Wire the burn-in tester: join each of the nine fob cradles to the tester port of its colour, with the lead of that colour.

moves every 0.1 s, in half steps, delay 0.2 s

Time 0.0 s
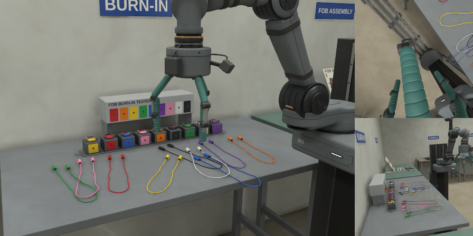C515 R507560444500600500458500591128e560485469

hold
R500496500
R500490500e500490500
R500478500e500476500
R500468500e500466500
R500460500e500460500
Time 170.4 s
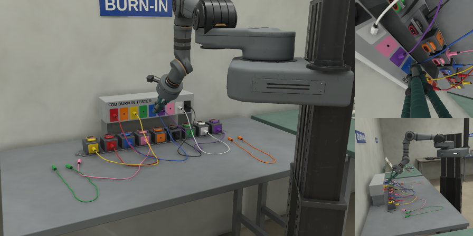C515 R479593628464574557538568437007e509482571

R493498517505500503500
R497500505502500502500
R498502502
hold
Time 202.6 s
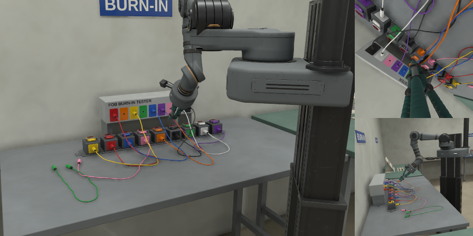C515 R496592601476570568523572434009e512482558

R399488469500492500500
R400490474500494500500
R408496497500494500500
R417504524500494500500
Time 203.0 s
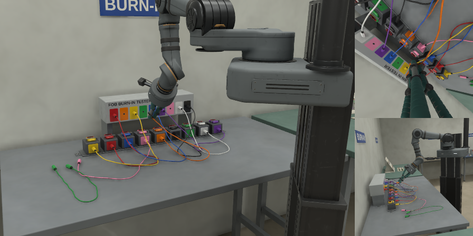C515 R474589594471569566528572436009e494479547

R432514552
R447520570500496500500
R464518563
R477512544500498502500
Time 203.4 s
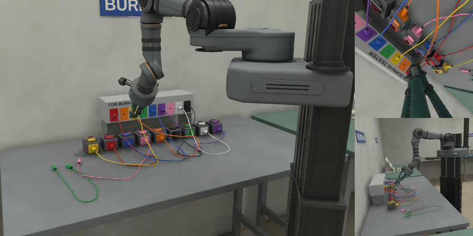C515 R456590599470570565530572437009e483481542

R492504522
hold
R502500502
hold
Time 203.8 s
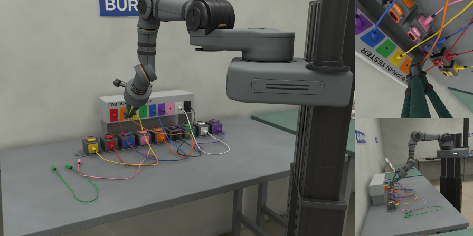C515 R450593609468570564531572437009e482485546

hold
R500500500
hold
hold
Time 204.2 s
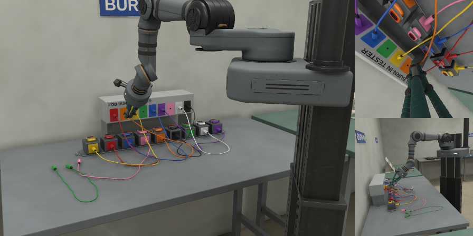C515 R450593609468569564531572438009e483485547

R497500507
R494500511
R493500515
R493500515
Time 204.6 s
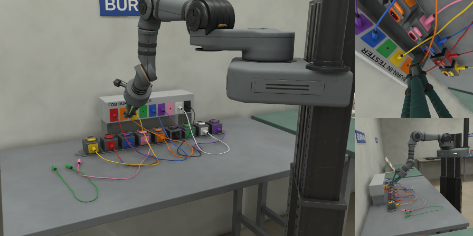C515 R450593610468569565530572438009e483485547

R493500515
R492498514502500502500
R491496518
R490496524504500501500
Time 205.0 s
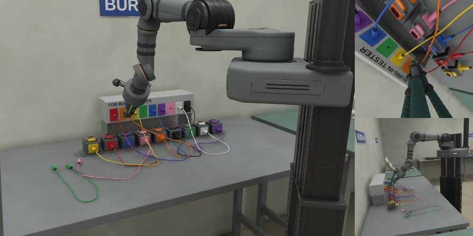C515 R449593612468570564531572437009e482486548

R487496533504500501500
R486492537507500503500
R488492535
R487492531
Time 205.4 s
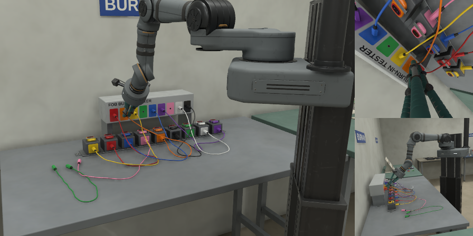C515 R447593614468570564531572437009e482487548

R493496517505500503500
R499500504502500502500
R500502502
hold
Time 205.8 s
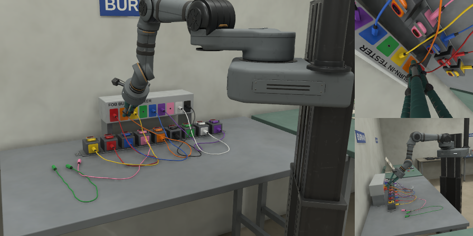C515 R447593614468570564531572437009e482487549

hold
R500502502
hold
hold
hold
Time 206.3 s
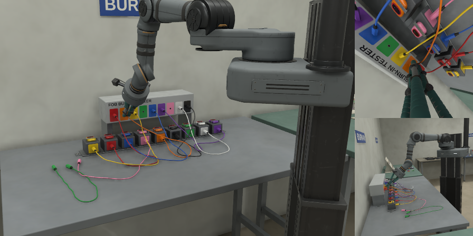C515 R447593614468569565530572438009e482487548

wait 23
R500502502500500500519
hold
R502500500
hold
R501494494
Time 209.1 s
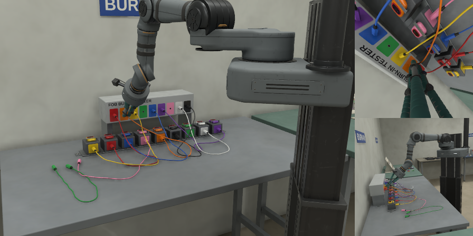C515 R448593614468569565530572438013e482487548

R508486478
R519480458
R529474434500498498500
R536470415500494498500
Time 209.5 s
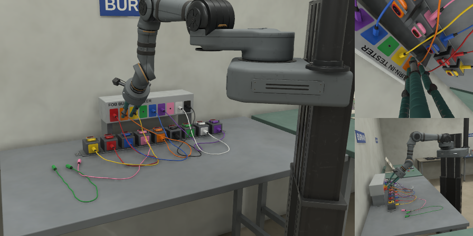C515 R449592612468569565530572438028e483485547

R536478401500490500500
R529490396500490500500e505482469
R504506396500488500500e484500466
R479520400500488500500e472516454
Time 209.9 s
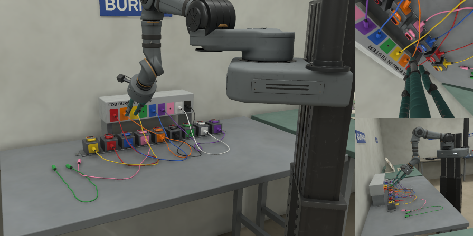C515 R456586595465569563533572439028e485477541

R454532408500486498500e460530442
R435536416500486498500e445536438
R424538424500486500500e445536438
R421538428500486500500
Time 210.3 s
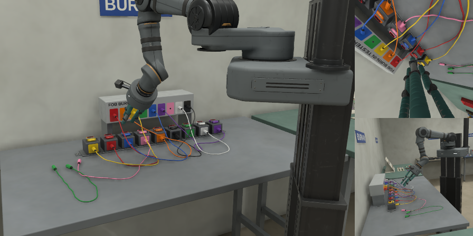C515 R452589574460569560539572443028e480480531

R421538430500486500500
R423538428500486500500
R423542430498486500500
R426548436498488500500
